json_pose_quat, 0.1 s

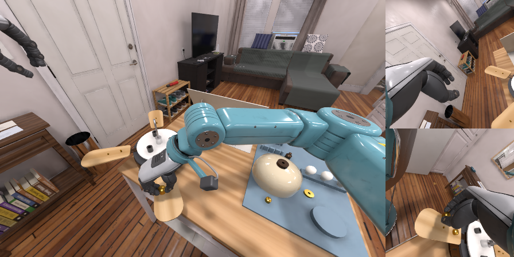R 339 84 202, 0 0 -100, -8 100 0, 12, tips 15 32 124, 21 59 126, 4 60 126. L 507 388 466, 34 1 -94, -94 -5 -34, 26, tips 15 -26 124, 21 -68 125, 5 -68 125. Base. Head 0 39. Camera 174 0 544, 78 0 -63, 0 -100 0
{"right": {"position": [0.339, 0.084, 0.202], "rotation": [0.001, -0.041, 0.999, -0.001], "gripper": 0.012, "thumb": [0.015, 0.032, 0.124], "index": [0.021, 0.059, 0.126], "middle": [0.004, 0.060, 0.126]}, "left": {"position": [0.507, 0.388, 0.466], "rotation": [0.124, -0.714, 0.678, -0.122], "gripper": 0.026, "thumb": [0.015, -0.026, 0.124], "index": [0.021, -0.068, 0.125], "middle": [0.005, -0.068, 0.125]}, "base": [0.000, 0.000, 0.000], "head": [0.000, 0.681]}

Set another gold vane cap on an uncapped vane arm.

{"right": {"position": [0.339, 0.084, 0.203], "rotation": [0.002, -0.040, 0.999, 0.000], "gripper": 0.000, "thumb": [0.016, 0.043, 0.122], "index": [0.020, 0.052, 0.124], "middle": [0.004, 0.056, 0.125]}, "left": {"position": [0.507, 0.389, 0.466], "middle": [0.005, -0.067, 0.125]}, "base": [-0.001, 0.004, -0.002], "head": [-0.001, 0.682]}
